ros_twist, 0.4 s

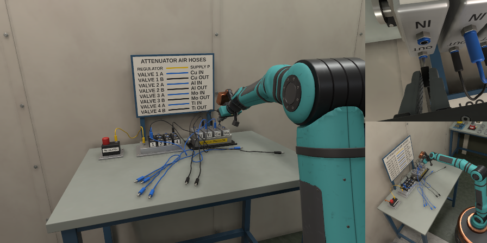R 911 -195 121, 81 9 -58, -11 99 -1, 11. Camera -80 308 380, 93 -27 -24, -29 -96 -4

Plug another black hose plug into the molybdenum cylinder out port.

twist: {linear: {x: -0.003, y: 0.001, z: -0.051}, angular: {x: 0.00, y: 0.00, z: 0.00}}
gripper: {position: 0.000}
